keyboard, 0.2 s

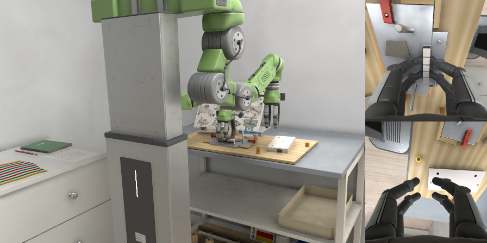R 368 341 1475, 0 100 0, 36 0 93, 25, tips 18 -20 147, 18 20 146, -18 20 146, -18 -20 146. L 191 442 1635, 0 100 0, -58 0 -82, 8, tips 18 12 146, 18 -12 146, -18 -12 146, -18 12 146. Base. Camera 485, -1 21 98, 100 5 0

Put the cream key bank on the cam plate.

L> x8 thumb 0 3 2 index 0 -5 4 middle 0 -5 3 ring 0 4 2
